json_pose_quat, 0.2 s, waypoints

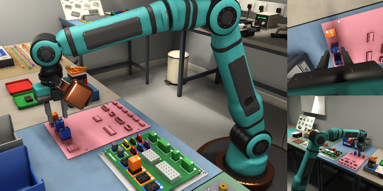R 847 -45 63, 0 0 -100, -97 -26 0, 38. Camera 838 751 512, -30 -84 -45, -94 34 0
{"arm": {"position": [0.847, -0.045, 0.063], "rotation": [0.001, 0.794, -0.607, 0.001], "gripper": 0.038}}

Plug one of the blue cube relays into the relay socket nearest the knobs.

{"arm": {"position": [0.847, -0.044, 0.062], "rotation": [0.001, 0.794, -0.608, 0.001]}}
